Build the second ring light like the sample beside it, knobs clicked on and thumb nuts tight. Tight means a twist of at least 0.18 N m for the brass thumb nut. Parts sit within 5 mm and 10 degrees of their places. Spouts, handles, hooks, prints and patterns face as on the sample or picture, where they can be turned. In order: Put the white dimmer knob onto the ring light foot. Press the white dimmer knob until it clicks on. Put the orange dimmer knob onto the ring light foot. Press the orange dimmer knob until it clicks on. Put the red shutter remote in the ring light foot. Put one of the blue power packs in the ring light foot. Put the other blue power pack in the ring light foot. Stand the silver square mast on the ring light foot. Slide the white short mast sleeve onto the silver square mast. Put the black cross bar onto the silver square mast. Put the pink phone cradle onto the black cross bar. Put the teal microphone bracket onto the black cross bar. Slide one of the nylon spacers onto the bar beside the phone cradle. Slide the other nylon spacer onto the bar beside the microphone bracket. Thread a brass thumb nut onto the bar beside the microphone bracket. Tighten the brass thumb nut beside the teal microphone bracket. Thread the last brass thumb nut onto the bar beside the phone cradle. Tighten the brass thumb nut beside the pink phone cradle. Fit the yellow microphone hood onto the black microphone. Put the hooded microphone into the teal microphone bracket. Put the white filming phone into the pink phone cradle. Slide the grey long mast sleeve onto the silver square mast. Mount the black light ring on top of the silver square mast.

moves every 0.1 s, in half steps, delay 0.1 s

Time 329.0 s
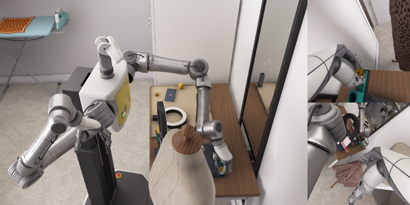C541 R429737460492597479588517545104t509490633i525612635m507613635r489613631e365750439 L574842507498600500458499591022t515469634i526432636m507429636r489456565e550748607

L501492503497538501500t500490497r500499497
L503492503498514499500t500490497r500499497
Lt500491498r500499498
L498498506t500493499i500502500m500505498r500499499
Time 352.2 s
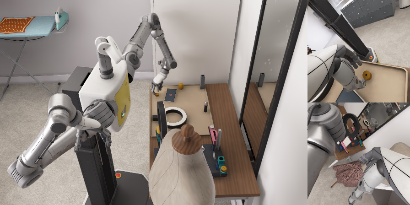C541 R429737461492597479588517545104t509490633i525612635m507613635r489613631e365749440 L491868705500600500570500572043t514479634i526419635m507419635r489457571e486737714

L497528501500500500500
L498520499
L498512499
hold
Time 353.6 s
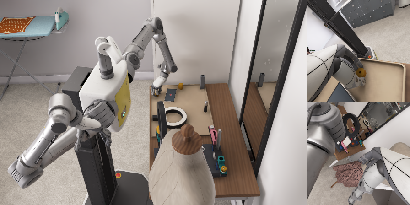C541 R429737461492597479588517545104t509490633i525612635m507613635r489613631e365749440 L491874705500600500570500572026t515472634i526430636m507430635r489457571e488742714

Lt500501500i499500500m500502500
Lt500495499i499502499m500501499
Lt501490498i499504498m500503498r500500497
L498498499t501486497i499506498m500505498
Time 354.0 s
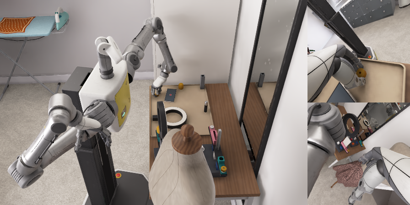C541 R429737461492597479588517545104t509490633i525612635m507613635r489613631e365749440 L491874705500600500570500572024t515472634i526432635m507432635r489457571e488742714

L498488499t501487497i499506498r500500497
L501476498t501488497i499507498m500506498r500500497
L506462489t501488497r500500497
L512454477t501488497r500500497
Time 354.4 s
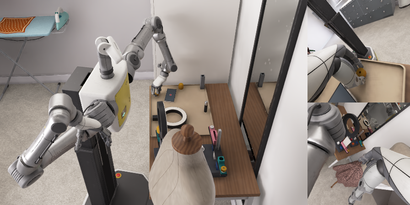C541 R429737461492597479588517545104t509490633i525612635m507613635r489613631e365749440 L491871705500600500570500571022t515471634i526432635m507432635r489457566e486738714

L529450455500502500500t501488497r500499497
L544454435t501488497r500499497
L556460420500502500500t500488497r500499497
L557466416t500488497r500499498
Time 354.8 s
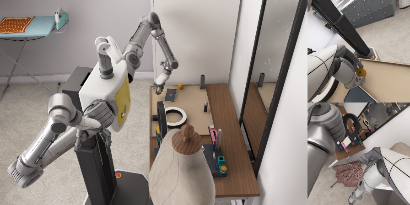C541 R428737461492597479588517545104t509490633i525612635m507613635r489613631e365749440 L499862694500600500571500571022t515471634i526432635m507432635r489456562e484733714

L558472414498502499500t500488497r500499499
L558474414498502499500t500488497r500498499
L559474413498504499500t500488497
L560472413t500488497e546508483
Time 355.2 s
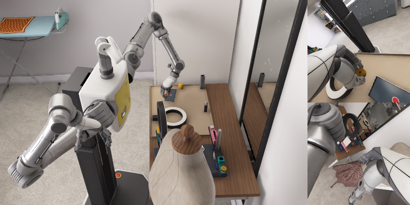C541 R429737461492597479588517545104t509490633i525612635m507613635r489613631e365749440 L511856676500600500572500570022t515471634i526432635m507432635r489454561e490734712

L560474415498502499500t500488497
L560474413500502500500t500488497
L556474414500502500500t500488497
L558472414498504499500t500488497
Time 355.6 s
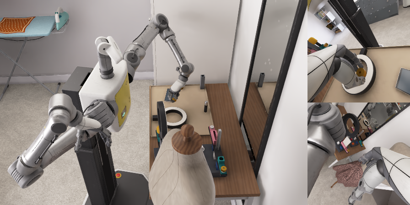C541 R429737461492597479588517545104t509490633i525612635m507613635r489613631e365749440 L524850658500600500573500568022t515471634i526432635m507432635r489453560e501737707

L558472414t500488497e562508463
L558474414498502499500t500488497e563508459
L558472414498502499500t500488497
L558472414498504499500t500488497
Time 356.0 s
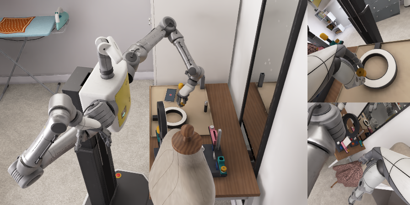C541 R429737461492597479588517545104t509490633i525612635m507613635r489613631e365749440 L537845640499600500575501567022t515471634i526432635m507432635r489453560e514739699

L558474414t500488497
L558474414501502498500t500488497
L557474416501502498500t500488497i499507499e560504438
L558472414499504497500t500488497e557500435
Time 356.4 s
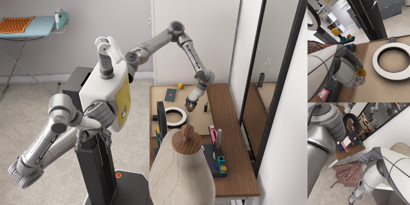C541 R429737461492597479588517545104t509490633i525612635m507613635r489613631e365750440 L550840622500600500576500565022t515471634i526432635m507433635r489453560e527741688

L558472414t500488497e556506431
L557472416498502499500t500488497e553508429
L557476416498502499500t500488497
L557480416t500488497
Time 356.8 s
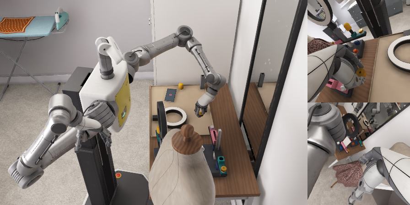C541 R429737460492597479588517545104t509490633i525612635m507613635r489613631e365749440 L562834603499600499577501563022t515471634i526432636m507433635r489453560e538742673

L551492427501502498500t500488497
L544502437t500488497
L527512459t500488497
L513516481t500488497e513510471
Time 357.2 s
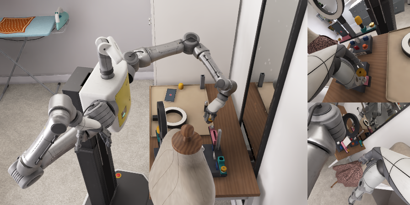C541 R429737460492597479588517545104t509490633i525612635m507613635r489613631e365750440 L573833588500600500578501562022t515471634i526432636m507433635r489453560e545747660

L503510497t500488497
Lt500488497
L497498503t500488497
Lt500488497
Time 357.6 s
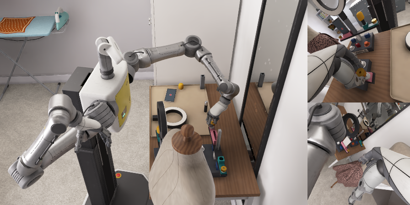C541 R429737460492597479588517545104t509490633i525612635m507613635r489613631e365750440 L574835587500600499578500562022t515471634i526432636m507433635r489453560e545747658

Lt500488497
Lt500488497
L499498504t500488497
Lt500488497
Lt500488497
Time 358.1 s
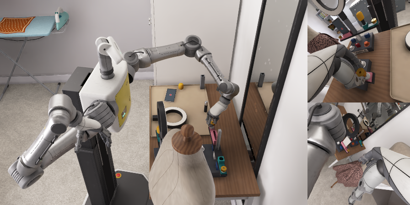C541 R429737460492597479588517545104t509490633i525612635m507613635r489613631e365750440 L574835587500600499578500562022t515471634i526432636m507433635r489453560e545747658

Lt499488497
Lt499488497
Lt499488497
L497500503t499488497
L499502504t499488497m500505498
L499504504499500502500t499488497
L499506504t499488497
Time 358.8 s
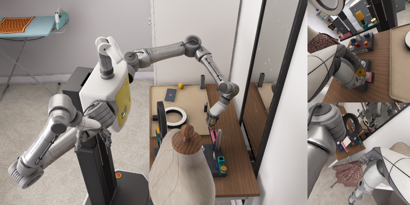C541 R429737460492597479588517545104t509490633i525612635m507613635r489613631e365750440 L574836587500600499578501562022t515471634i526432636m507432635r489453560e545747658

L499508504501500503500t499488497
L499510504t499488497
L497510501t499488497
L497508501t499488497
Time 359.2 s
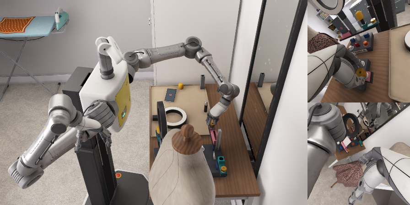C541 R429737460492597479588517545104t509490633i525612635m507613635r489613631e365750440 L574838587498600500578501562022t515471634i526432636m507432635r489453560e545749657

L498506499500500500500t499488497m499505498
L497506501t499488497
L497506501t499488497
L499506502t499488497
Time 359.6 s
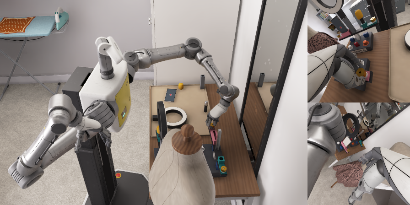C541 R429737460492597479588517545104t509490633i525612635m507613635r489613631e365750440 L574840587498600500578501562022t515471634i526432636m506433635r489453560e546750657

L499506502t499488497
Lt499488497
Lt499488497
Lt499488497
Lt499488497
L497498501500510500500t499488497
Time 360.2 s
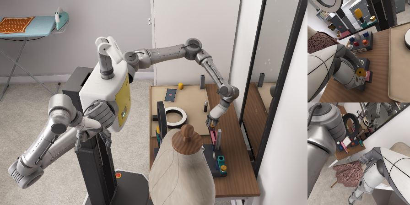C541 R429737460492597479588517545104t509490633i525612635m507613635r489613631e365750440 L574841587498600500578501562022t515471634i526432636m506433635r489453560e546751657

L497498501500528500500t499488497m500504499
L497500501500550500500t499488497e514512454
L499500502500570500500t499488497
L499498502498582499500t499488497e518508430
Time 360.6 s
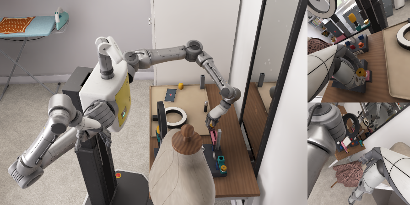C541 R429737460492597479588517545104t509490633i525612635m507613635r489613631e365749440 L574841587498600500591502540022t515471634i526432636m506433635r489453560e548753649

L497498501498586499500t499488497
L497498501500584500500t499488497
L497500501500584500500t498488497e509506444
L499500502500586500500t498488497
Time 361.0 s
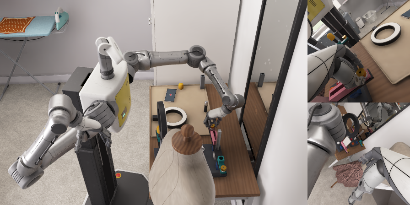C541 R429737460492597479588517545104t509490633i525612635m507613635r489613631e365750440 L574841587498600500598502481022t515471634i526432636m506433635r489453560e550754638

L499498502501586498500t498488497e504494463
L497498501501586498500t498488497
L497498503498586499500t498488497e503486480
L499498502498578499500t498488497
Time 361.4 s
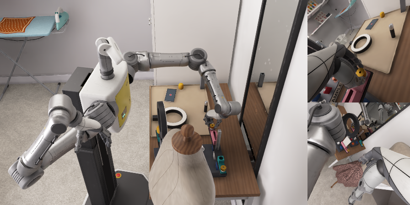C541 R429737460492597479588517545104t509490633i525612635m507613635r489613631e365750440 L574841587498600500569501427022t515470634i526432636m506432636r489453560e551753633

L499498502500562500500t498488497i499507497m500505498
L497500501500542500500t498489497
L499498502500520500500t498489497
L499500502t499494499i499504499m500503499
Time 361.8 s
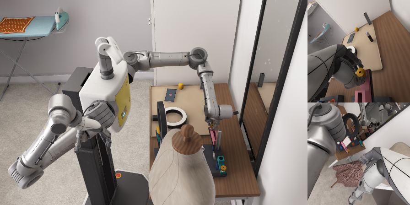C541 R429737460492597479588517545104t509490633i525612635m507613635r489613631e365750440 L574841587498600500535501406022t515470634i526431635m506432636r489453560e551751632

L499500502500496500500t500501500i500500501m500501500
L497500501500494500500m500499500
L497498501500492500500t500501500i500499500
L497498501500492500500t500501500m500499499
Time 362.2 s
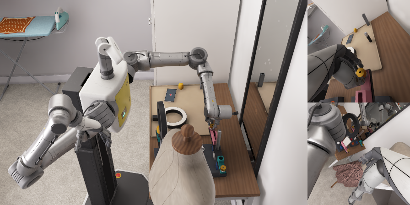C541 R429737460492597479588517545104t509490633i525612635m507613635r489613631e365750440 L574841587498600500537501407025t515472634i526430636m506431636r489453560e551752632

Lt500501500m500499500
Lt499505500i500495500m500495500
Lt499504500i500494500m500494500r500502505
Lt500502500r500503507
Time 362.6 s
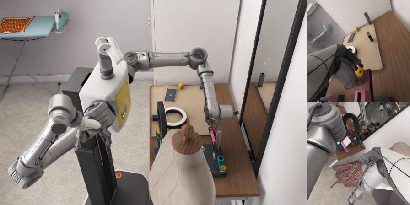C541 R429737460492597479588517545104t509490633i525612635m507613635r489613631e365750440 L574841587498600500540501408032t514475634i526427636m506427636r489454561e551752632

Lt500499500r500503507
L501500504497498497500i499500499r500501506
L502500505494496494500
L502500505494484494500
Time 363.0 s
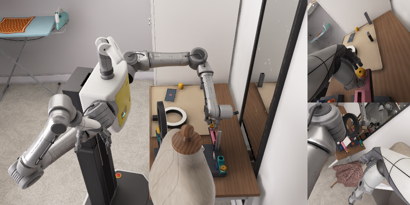C541 R429737460492597479588517545104t509490633i525612635m507613635r489613631e365750440 L574841587499600499541500409035t514475634i526424635m506424636r489457570e551751633

L502498505496466499500r500500501
L501498504497442501500e501504498
L499500504499418502500
L499498504499402504500
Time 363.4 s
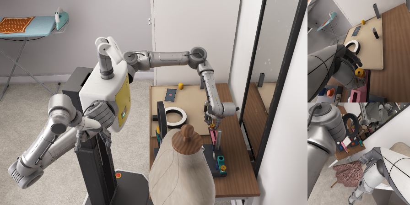C541 R429737460492597479588517545104t509490633i525612635m507613635r489613631e365749440 L575841588501600497567497426034t514475634i525424635m506424636r489457571e551752635

L496500505499396504500e494512536
L498498506499394504500
L497498503497394503500e487500561
L496498505497396503500
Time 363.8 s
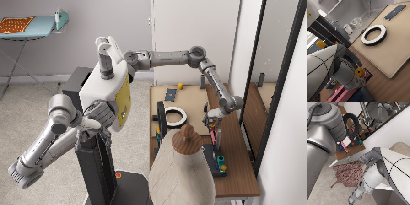C541 R429737460492597479588517545104t509490633i525612635m507613635r489613631e365749440 L575841588501600498600499492034t514475634i525424635m506424636r489457571e549754645

L497496503497394503500e478490581
L497498503497394503500
L497498503497396503500e470478585
L497498503497394503500
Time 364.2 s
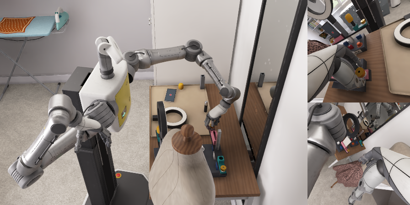C541 R429737460492597479588517545104t509490633i525612635m507613635r489613631e365750440 L574841588501600498577500563034t514475634i525424635m506424636r489457571e544751661

L497498503497394503500e465456568
L495496502496406501500t500497500i500502500m500504499
L496498501496424501500t501496500i500504500m500505499
L496498501497452501500m500505500e497450497
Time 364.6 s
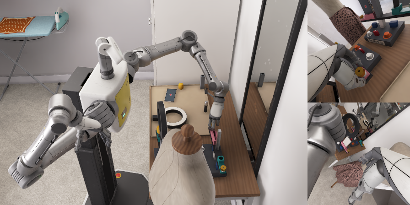C541 R429737461492597479588517545104t509490633i525612635m507613635r489613631e365750440 L574841588501600498517502599031t515473634i525425635m506426635r489457571e539740671

L496498501498482499500t501497500i500504500m500504500
L497498501499512497500t500497500i500504500m500499500
L499500504501536498500t500501500i500504500
L501500504501562498500i500499500m501500500
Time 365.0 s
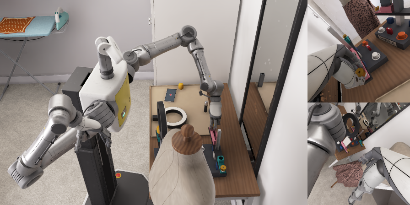C541 R429737460492597479588517545104t509490633i525612635m507613635r489613631e365750440 L574841588501600497510503599026t515471634i525430635m506428635r489457571e538741671

L499500504501590498500t500495499i500501499m500504499r500500499e523566466
L497500501501608498500t501490498i500503499m500506499r500500497
L499498497501614496500t501488497i499505499m500507498r500500497e539538414
L500498500501614496500t500490498r500500497
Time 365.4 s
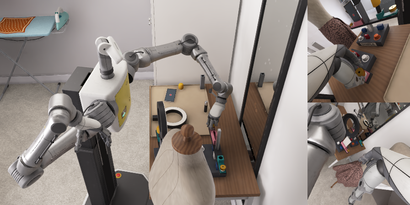C541 R429737461492597479588517545104t509490633i525612635m507613635r489613631e365750440 L574842588501600497568502573023t515469634i526430635m507429635r489457569e544752661

L500496500501616496500t500490498i499505499r500500497e533516401
L497498501503616497500t500490498r500500497
L498498499503616497500t500490498r500500497e521500412
L500500500504614495500t500490497r500499497
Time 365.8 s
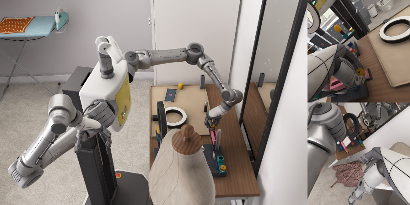C541 R429737460492597479588517545104t509490633i525612635m507613635r489613631e365750440 L574841588501600496600499499022t515469634i525431635m507429635r489457565e549755644

L500498500504614495500t500490497r500499497
L500498500504614495500t500490497e508488454
L500498500504614495500t500490498r500499498
L498498499504604495500t500490498
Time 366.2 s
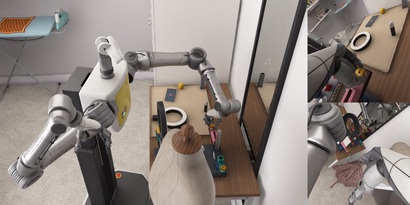C541 R429737460492597479588517545104t509490633i525612635m507613635r489613631e365750440 L575842588500600496567497426022t515469634i525431635m507429635r489456562e551753635

L498498499501586496500t500490498r500499499
L497498501501554496500t500490498r500498499e501488498
Lt500490498
L499500502500490500500t500495499i500502500m500503499r499500500
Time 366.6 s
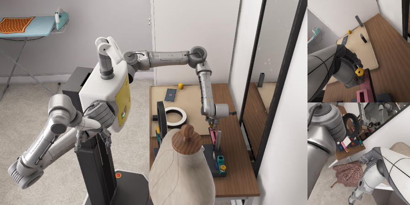C541 R429737460492597479588517545104t509490633i525612635m507613635r489613631e365749440 L575841588501600497522497402022t515469634i525431635m507429635r489453560e551751635

L499500502499466502500t500500499i500500501m500500501r500501501
L499498504499438502500t500501500i500499500m500499500
L499498504499410502500e500516500
L499498504499392504500t500501500i500499499m500499499
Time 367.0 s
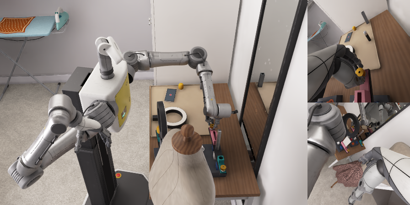C541 R429737460492597479588517545104t509490633i525612635m507613635r489613631e365750440 L575841588501600497552497414025t515470634i525430636m507428636r489454561e551753635

L499498504499386504500i500498500e497514520
L497498503499386504500t499503500i500495500m500497500
L496498505497386503500i500496500m500497500e489500555
L496500505497386503500r500501501
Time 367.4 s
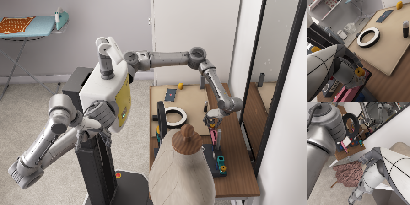C541 R429737460492597479587517545104t509490633i525612635m507613635r489613631e365750440 L574842588501600498598498479030t515472634i526426635m507425636r489454561e549755643

L499496504497386503500t500502500r500502505e481494578
L497500503496388505500r500501506
L497498503497386503500r500501506e467482592
L497496503497386503500i500499500r500501505
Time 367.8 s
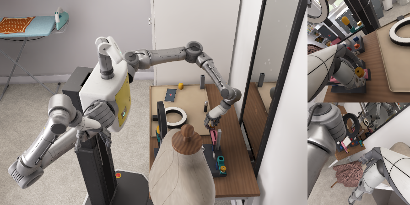C541 R429737460492597479588517545104t509490633i525612635m507613635r489613631e365750440 L574842588501600498582500557034t515474634i526425635m507423636r489456566e544753660

Re500498500 L497496503497386503500e462456578
L495498502496398501500t500497500i500503500m500504500r500500502
L496498501496416499500t501496500i500504500m500505500e482438526
L496498501496448501500t501496500i500504500m500505500
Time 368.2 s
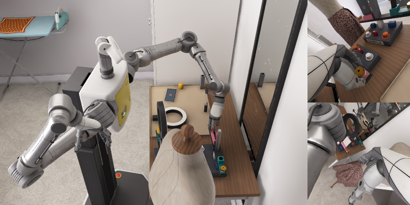C541 R429737461492597479588517545104t509490633i525612635m507613635r489613631e365750440 L574842588501600498518502598031t515473634i526426635m507426636r489457571e538742672

Lt501496500i500504500m500500499
L497498501498510499500i500504500
L497500503501536498500t500501500i500502500m500499500e505536498
L499500504501564496500t500497499m500503500
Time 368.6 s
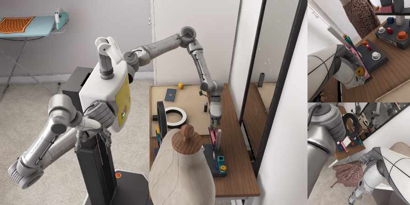C541 R429737460492597479588517545104t509490633i525612635m507613635r489613631e365750440 L574841588501600497509503600025t515470634i526430636m507427635r489457571e538743672

L499498502501590496500t500492498i499503499m500506499r500500497e523560464
L499498502501608498500t501490498i499504499e533554435
L500498500501614498500t500490497i499505498m500505498r500500497
L500498500501616496500t500490497m499506498r500500497e538530405
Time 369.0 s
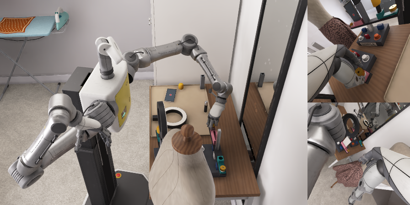C541 R429737461492597479588517545104t509490633i525612635m507613635r489613631e365750440 L574841588501600497568502573023t515468634i525430635m507428635r489457568e544753662

L498500499503616497500t500491498r500500497e533514401
L500498500503614497500t500490498r500500497
L500498500504614495500t500490497i500504499r500499497e523506411
L500498500504616495500t500490497r500499497
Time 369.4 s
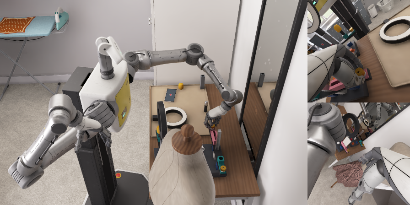C541 R429737460492597479588517545104t509490633i525612635m507613635r489613631e365750440 L574842588500600496600500499022t515468634i525431635m506429635r489456564e549756644

L500498500504616495500t500490497r500499497e511492438
L500498500504614495500t500490497r500499498
L500498500504614495500t500491497r500499499e504482470
L498498499502602494500t500491497r500498499
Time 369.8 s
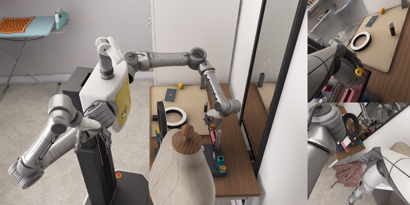C541 R429737460492597479588517545104t509490633i525612635m507613635r489613631e365750440 L575842588500600496567497426022t516468633i526431635m506429635r489455561e551754635

L498498499502584494500t499490498
L499498502501556496500t499490498m501505498
L499498502501526498500t499490498
Lt499490497i499503499
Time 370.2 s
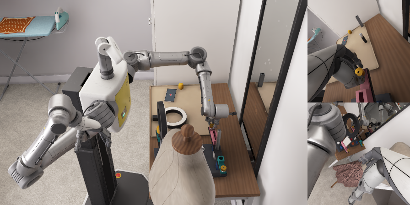C541 R429737460492597479588517545104t509490633i525612635m507613635r489613631e365750440 L575841588500600497521497402022t515469634i526431635m507429635r489453560e551752636

Lt499490497
Lt499490497
L499498502t499495499i500502500m500503499
L501496503500496500500t500501500i500501500m500501500
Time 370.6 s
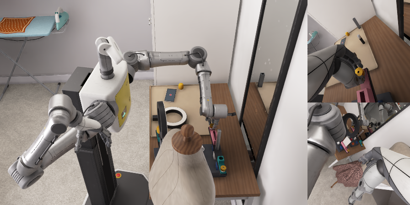C541 R429737460492597479588517545104t509490633i525612635m507613635r489613631e365750440 L575841587501600497520497402022t516468633i526431635m507428635r489453560e551752635

L501494503502484501500i500499500m500499500
L499496502502464501500
L499498504499438502500t500500499i500498500m500499500
L499500504499410502500t500501500m500499500e498510499
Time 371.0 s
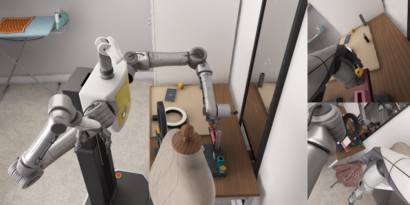C541 R429737460492597479588517545104t509490633i525612635m507613635r489613631e365750440 L575841587501600498545498410026t515470633i526430635m507427635r489453560e551753635

L501500504499392502500t500503500i500497500m500497500
L499498504499388502500m500498500
L496500505497386503500t500501500e493508544
L496498505497386503500t500501500i500498500r500502504
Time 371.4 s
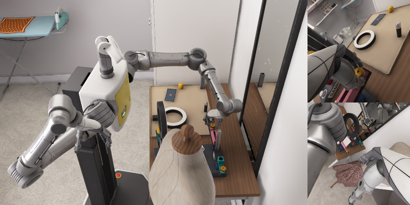C541 R429737460492597479588517545104t509490633i525612635m507613635r489613631e365750440 L575841588501600498595499469031t515473633i526427635m507425635r489453560e550755639

L498498506499386504500r500501505
L498496506497388503500t500501501r500501506e480494580
L496498505497388501500t500501501i500499501m500499500r500501506
L497496503497386501500r500501505e466478596
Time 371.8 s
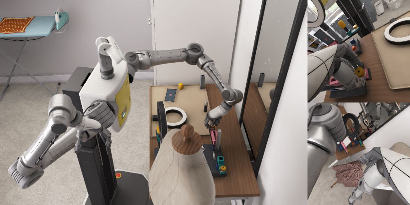C541 R429737460492597479588517545104t509490633i525612635m507613635r489613631e365750440 L575841588501600499587500549033t515474634i526425635m507424635r489455567e546754655

L495500502497384503500r500501504
L497498503497384501500r500501502e461456580
L497498503496398501500t501496500i500505500m500503500
L497496501496418499500t501495500i500506500m500505500e482438528
